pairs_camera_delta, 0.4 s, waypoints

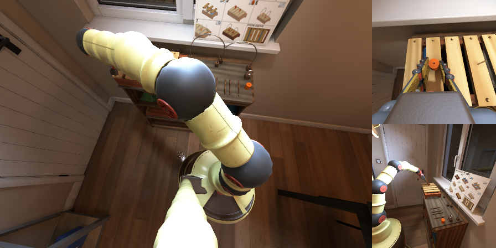R -289 -354 674, 9 -32 94, 99 14 -4, 29. Base. Camera 627, 0 -36 -93

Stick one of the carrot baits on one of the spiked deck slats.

position x=+0 y=+0 z=+2 grip=+11 | base forward=+0 left=+0 turn_left=+0.0
